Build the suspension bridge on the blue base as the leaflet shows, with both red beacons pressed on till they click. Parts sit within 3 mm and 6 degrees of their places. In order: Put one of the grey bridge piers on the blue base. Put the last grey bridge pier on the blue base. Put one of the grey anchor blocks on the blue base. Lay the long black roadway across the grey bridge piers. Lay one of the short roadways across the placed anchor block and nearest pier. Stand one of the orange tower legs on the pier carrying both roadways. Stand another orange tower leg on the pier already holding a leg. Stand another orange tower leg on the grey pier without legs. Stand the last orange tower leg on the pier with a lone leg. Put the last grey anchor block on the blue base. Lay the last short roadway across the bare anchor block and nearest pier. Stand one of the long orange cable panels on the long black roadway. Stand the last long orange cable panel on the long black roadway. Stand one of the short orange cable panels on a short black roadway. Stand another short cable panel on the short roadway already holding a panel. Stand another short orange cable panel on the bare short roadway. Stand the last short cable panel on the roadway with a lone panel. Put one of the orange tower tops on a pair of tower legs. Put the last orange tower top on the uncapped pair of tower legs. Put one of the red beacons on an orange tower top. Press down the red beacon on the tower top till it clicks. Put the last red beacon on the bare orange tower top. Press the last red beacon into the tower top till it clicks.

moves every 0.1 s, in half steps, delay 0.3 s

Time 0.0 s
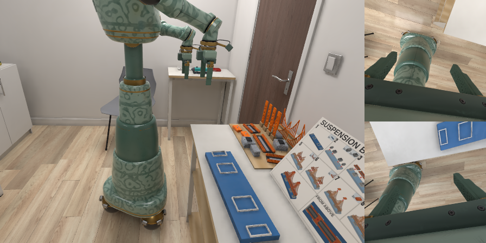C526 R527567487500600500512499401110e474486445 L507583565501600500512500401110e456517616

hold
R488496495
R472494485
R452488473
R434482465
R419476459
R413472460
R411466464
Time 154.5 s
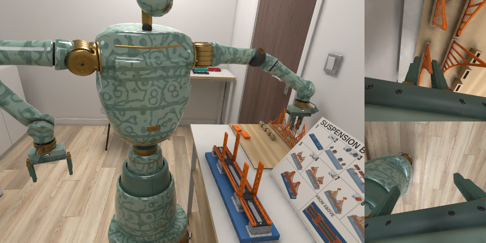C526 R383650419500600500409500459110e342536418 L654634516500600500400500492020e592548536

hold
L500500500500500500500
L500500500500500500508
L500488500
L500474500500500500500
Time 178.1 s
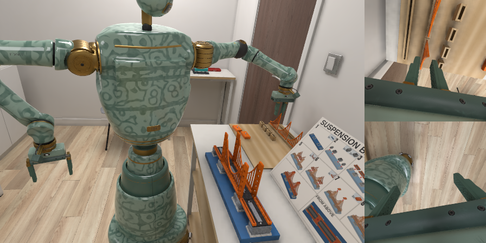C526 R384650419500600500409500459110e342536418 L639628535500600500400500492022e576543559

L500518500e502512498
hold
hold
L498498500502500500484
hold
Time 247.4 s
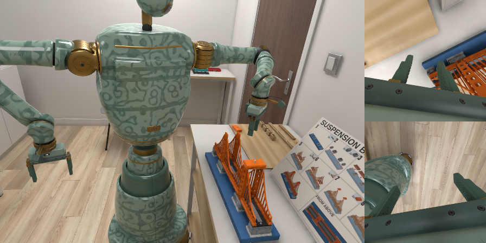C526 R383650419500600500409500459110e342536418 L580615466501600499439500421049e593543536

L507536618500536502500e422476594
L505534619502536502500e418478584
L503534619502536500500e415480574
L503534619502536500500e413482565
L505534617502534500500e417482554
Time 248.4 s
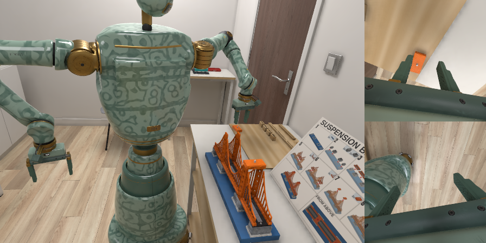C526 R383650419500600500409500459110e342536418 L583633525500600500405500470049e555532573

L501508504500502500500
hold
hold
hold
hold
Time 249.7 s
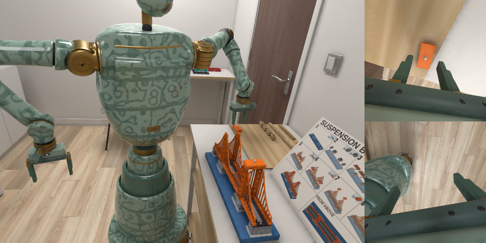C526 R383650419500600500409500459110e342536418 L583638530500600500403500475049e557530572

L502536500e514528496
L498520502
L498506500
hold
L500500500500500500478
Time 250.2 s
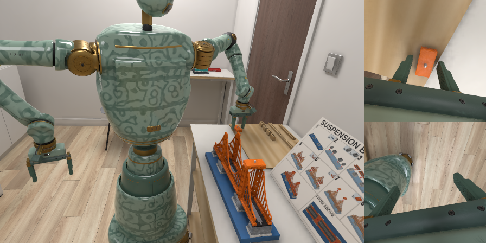C526 R384650419500600500409500459110e342536417 L583647530499600500403500475049e561536570

hold
L500498500
hold
L500496500
L500480500
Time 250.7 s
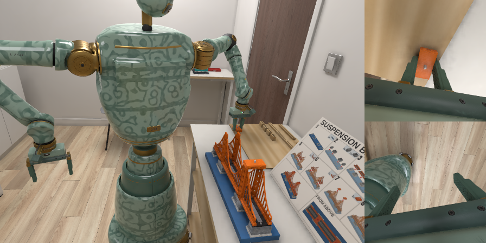C526 R383650419500600500409500459110e342536417 L583647530500600500403500475030e561536570

L500462500
L500444500e477460508
L500434500e469456509
L500442500e473462506
L500458500
L500478500
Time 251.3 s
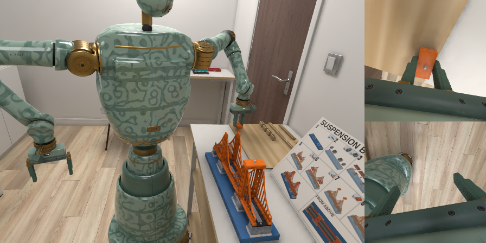C526 R383650419500600500409500459110e342536418 L583638530500600500403500475030e557528572

hold
hold
hold
hold
hold
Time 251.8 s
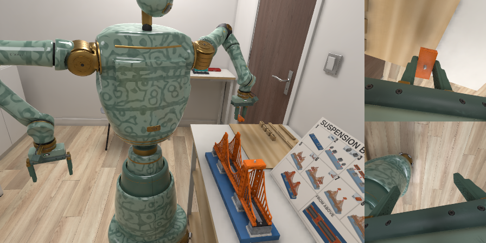C526 R383650419500600500409500459110e342536418 L583631530500600500403500475030e554524572

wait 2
L494482489500506500500
L487464472500514500500
L476458441500530500500e512484488
L472462413500544500500e537498480
L486464397500552502500e562508468
L505464390498554502500e578516455
L509464381498556502500e586526444
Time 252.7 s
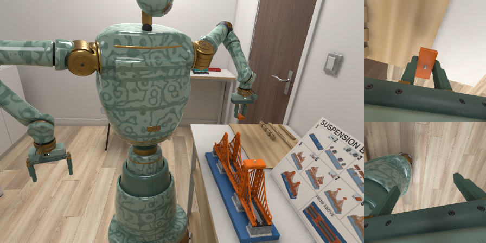C526 R383650419500600500409500459110e342536418 L580624521500600500400500490030e557521569

L500464372498556500500e592536433
L482464365498556500500e596550416
L468462363498554500500e593560400
L448464367498554500500e587572387
L433464375498554502500
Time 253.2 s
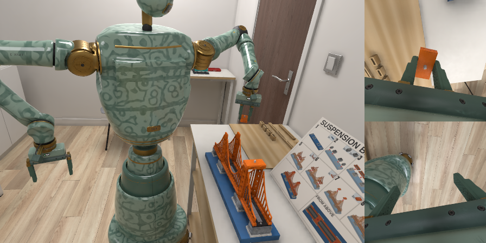C526 R383650419500600500409500459110e342536418 L579614491499600500408499539030e580529554

L424462391498554502500
L418462406498554500500
L418462420498556500500
L424464427498556500500
L439466423498552502500
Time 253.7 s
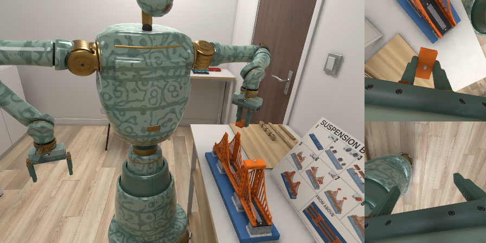C526 R383650419500600500409500459110e342536418 L562603457499600500442499581030e598548520

L456470416498548502500
L473492433500534500500
L483512460500520500500
L494516487
L500506498498502500500
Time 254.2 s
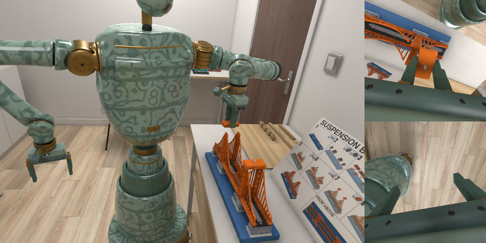C526 R383650419500600500409500459110e342536418 L548596437499600500481499598030e597555489

hold
hold
hold
L502500502
L507502503
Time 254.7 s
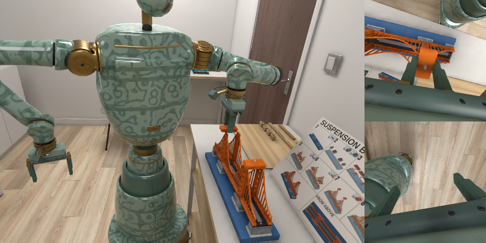C526 R383650419500600500409500459110e342536418 L547598435499600500485500599030e597557487

L511502502
L512502502
L513502504
L511502504
L511502502
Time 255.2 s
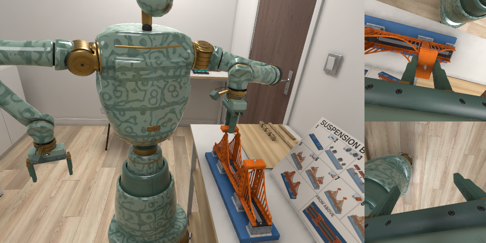C526 R383650419500600500409500459110e342536418 L549599436498600500485500599030e597557489

L511502502
L511502502
L507506503
L502510502
L498510500
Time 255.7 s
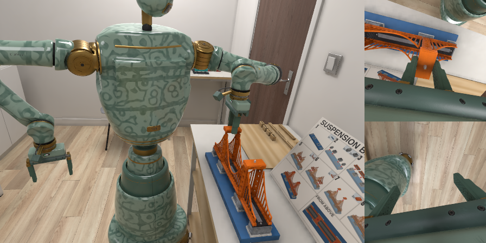C526 R383650419500600500409500459110e342536418 L551599436499600500485500599030e598557492

L498508500
L500506500
L500506500
L500508500
L500508502500502500500
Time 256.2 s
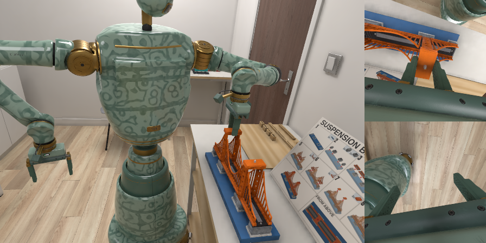C526 R383650419500600500409500459110e342536418 L552602436498600500485500599030e597559492

L500508502
L500506500
L500500500
hold
hold
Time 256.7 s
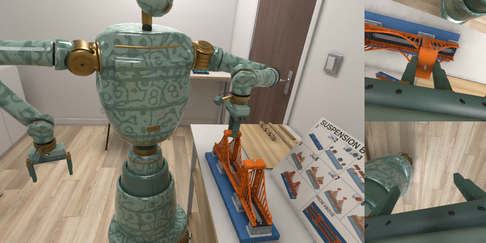C526 R383650419500600500409500459110e342536418 L552603436499600500486500599030e597560493

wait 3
L500500500500500500510
hold
hold
L498484500
L498460502
L520458513
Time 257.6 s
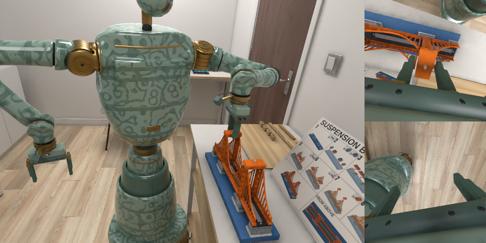C526 R383650419500600500409500459110e342536418 L552604436499600500486500599040e597560493

L555480528
L582510544
L595532552
L600542553500500498500
L602544553500500498493
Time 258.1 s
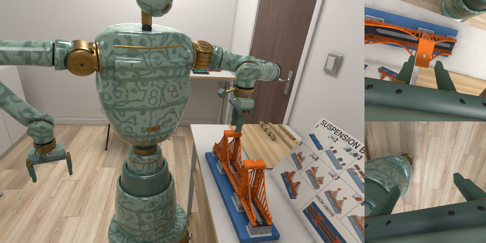C526 R383650419500600500409500459110e342536418 L559598440498600500486500599040e599555503

L601544549500500498500
L605546546
L606546542
L608546539
L609546533500502498500
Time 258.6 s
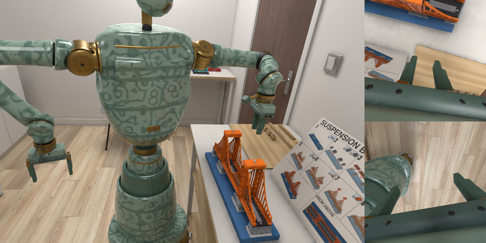C526 R383650419500600500409500459110e342536418 L585609453499600500485500599033e596547526

L610546527
L609546521
L610546515500500498500
L609546511
L611546509
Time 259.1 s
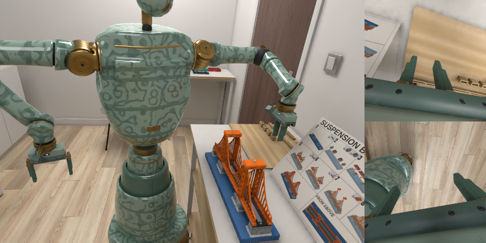C526 R383650419500600500409500459110e342536418 L613621462499600500486500599033e596546528

L607546509
L600544506
L576542504
L543542501
L516530497
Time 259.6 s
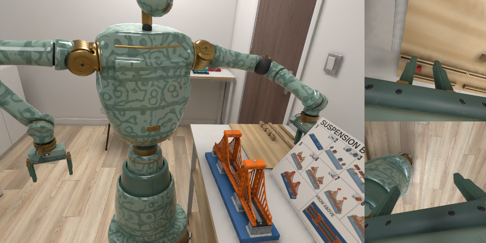C526 R384650419500600500409500459110e342536418 L642633465499600500486500599033e597558516

L501514496
L499502496500500498500
hold
hold
hold
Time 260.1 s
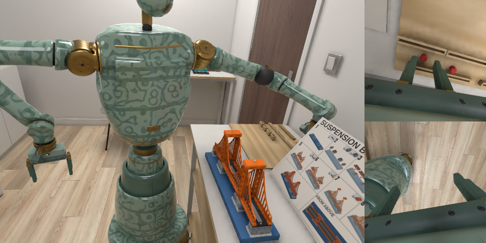C526 R383650419500600500409500459110e342536418 L651640466500600500486500599033e597564509

hold
L498498498
hold
hold
L500502500
L500514498
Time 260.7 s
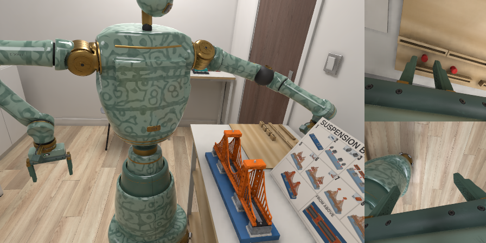C526 R383650419500600500409500459110e342536418 L651640466500600500486500599033e597563509

L499526496500502500500
L500532498
L500528500
L500516502
hold
hold
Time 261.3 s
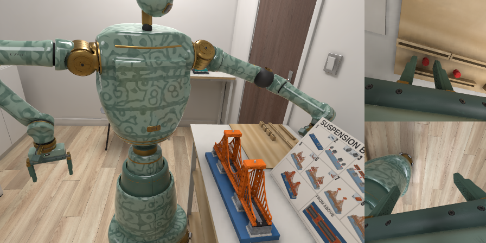C526 R383650419500600500409500459110e342536418 L651646465500600500487500599033e596567506

L498498500500500500478
hold
L500500500
hold
L500496500
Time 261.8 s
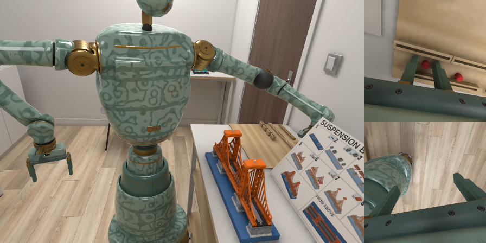C526 R383650419500600500409500459110e342536418 L650647465500600500487500599014e596567506

L500480500e505482507
L500462500
L500442500
L500434500
L500440500
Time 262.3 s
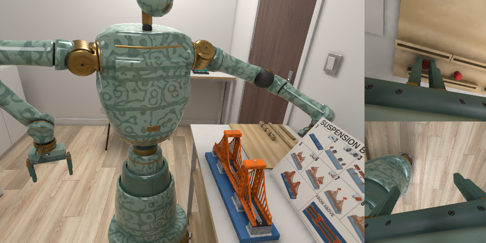C526 R384650419500600500409500459110e342536418 L651643465500600500487500599014e597564508

L500458500
L500478500
hold
hold
hold
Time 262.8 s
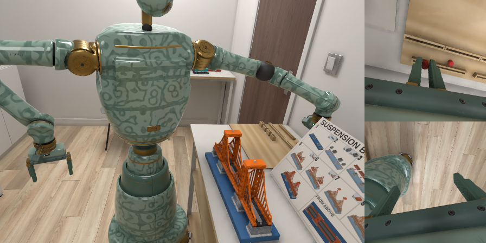C526 R383650419500600500409500459110e342536418 L651631465500600500487500599014e598559512

hold
hold
L498500502
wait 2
L500498502
hold
L496498501
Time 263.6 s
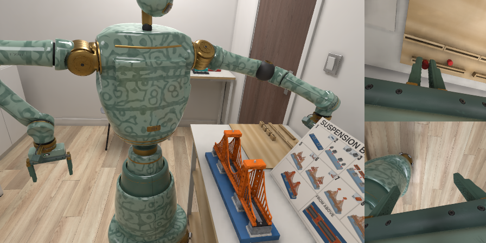C526 R383650419500600500409500459110e342536418 L651631465500600500487500599014e598559512

L477494498
L453486497
L422478496
L400472496
L389468489
L384466484
L388466469
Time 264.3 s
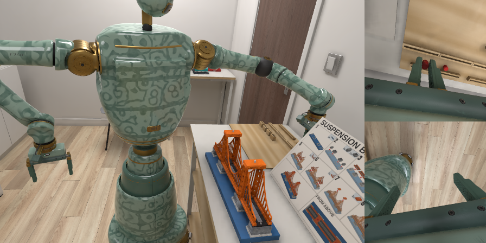C526 R383650419500600500409500459110e342536418 L639628465501600500487500599014e597552522

L395464452
L406462434
L416462420
L425462411
L429464408e511534415
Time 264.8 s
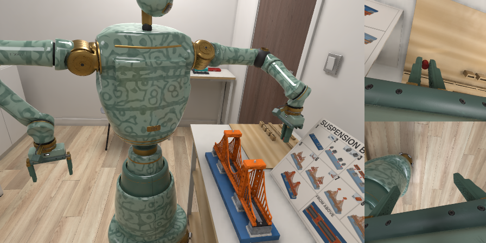C526 R383650419500600500409500459110e342536418 L611619457501600500487500599014e597548525

L430464406e507528406
L433462408e500526401
L433464408e494520398
L433464408
L433464408
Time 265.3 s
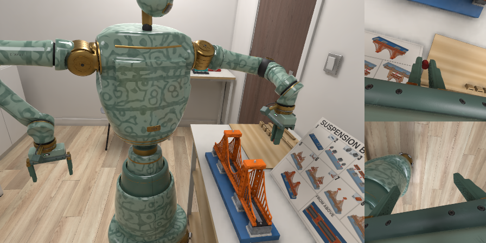C526 R383650419500600500409500459110e342536418 L592609434500600500487500599014e598557503

L433464408
L433462408
L433462409
L435464413
L441472422
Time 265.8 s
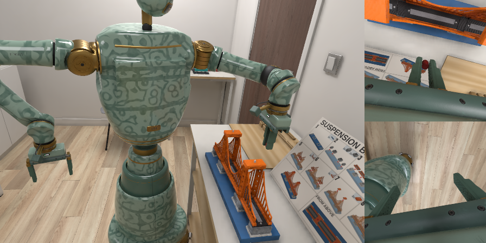C526 R383650419500600500409500459110e342536418 L574600409500600500487500599014e593557475

L459492444498498500500
L477512469
L492516489
L498506498
L500500500
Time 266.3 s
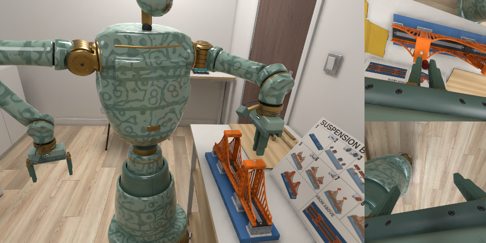C526 R383650419500600500409500459110e342536418 L560594390501600500486500599014e583554457

hold
hold
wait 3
L498504500
L498508500500500502500
hold
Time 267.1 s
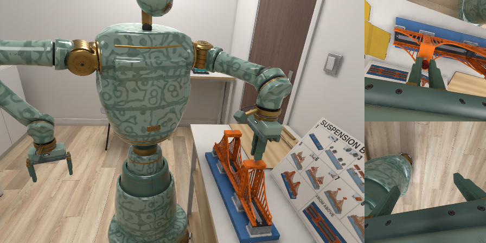C526 R383650419500600500409500459110e342536418 L559596389500600500486500599014e583554457

L500504500
L500504500
L500506500
L500508502
L500508502
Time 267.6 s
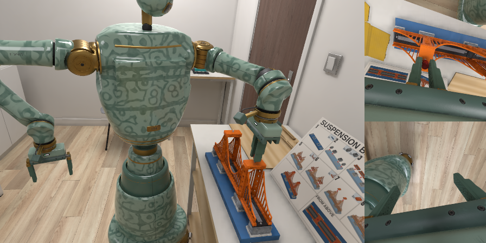C526 R383650419500600500409500459110e342536418 L559597389499600500486500599014e583555457

L500508502
L500508500
hold
hold
hold
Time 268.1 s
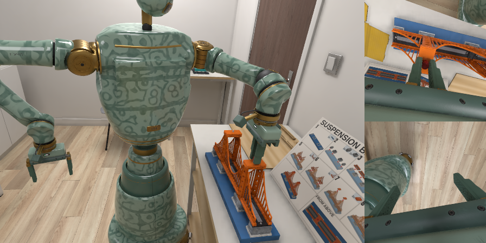C526 R383650419500600500409500459110e342536418 L559599389499600500486500599014e583557457

L500500500500500500511
L500498500
L500488500
L500480502
L500476502
L500478500
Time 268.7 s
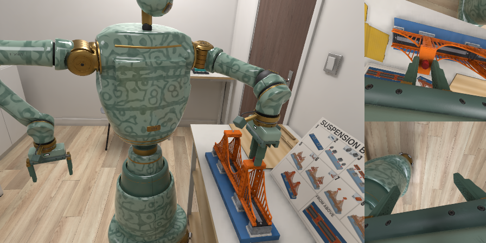C526 R383650419500600500409500459110e342536418 L559599389499600500486500599025e583556457

L500486500
hold
hold
L500498500500500498475
hold
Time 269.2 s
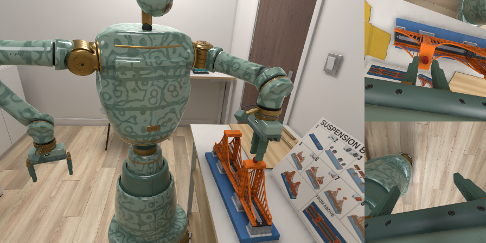C526 R383650419500600500409500459110e342536418 L559595389499600500486500599025e583554456

L500500500500500500500
L500500502
L500500502
L500506502
L500514500
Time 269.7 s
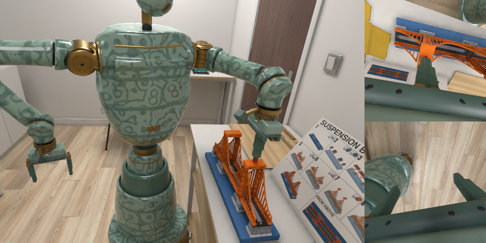C526 R383650419500600500409500459110e342536418 L559595389500600500486500599000e583554456

L500514500
L500510500
L500514502
L500516502
L500518502
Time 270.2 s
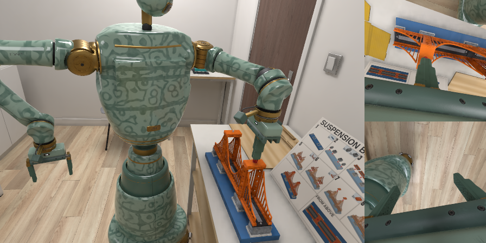C526 R383650419500600500409500459110e342536418 L559596389500600500486500599000e583555457

hold
hold
L502522502
L502526502
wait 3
L505492505
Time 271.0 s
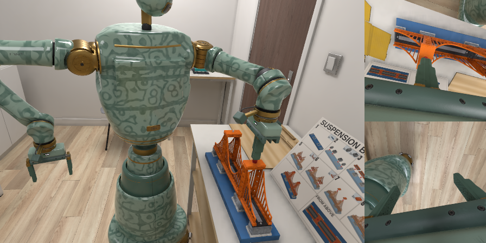C526 R383650419500600500409500459110e342536418 L559597389500600499486501599000e583555457

L512466514500500500500
L536466537
L559486565e543502568
L576506581
L580514582502500500533
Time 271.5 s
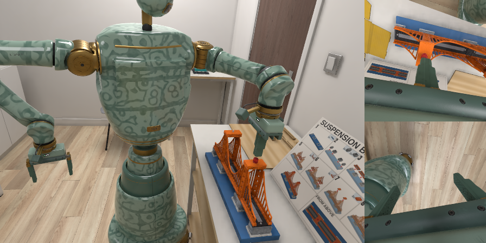C526 R383650419500600500409500459110e342536418 L562592392500600499486501599000e586552460

L582514582
L580512584
L581512586
L582514584
L580514582
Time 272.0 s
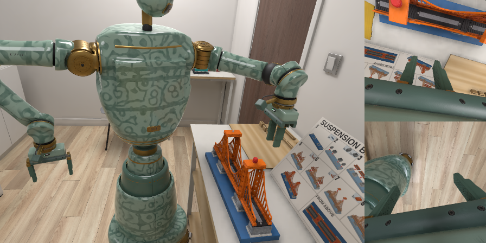C526 R383650419500600500409500459110e342536418 L583595413500600499486501599033e596554484

L580514582
L580512584
L580512584
L580514584
L580514582
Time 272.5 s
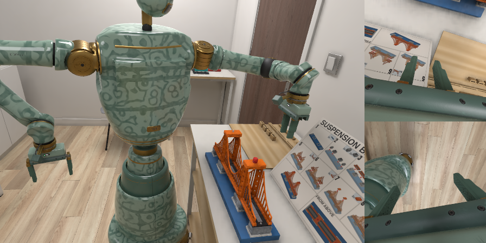C526 R383650419500600500409500459110e342536418 L604599435500600499486501599033e599553507

L580514582
L580512582
L580512582502502500500
L580512584
L580514582
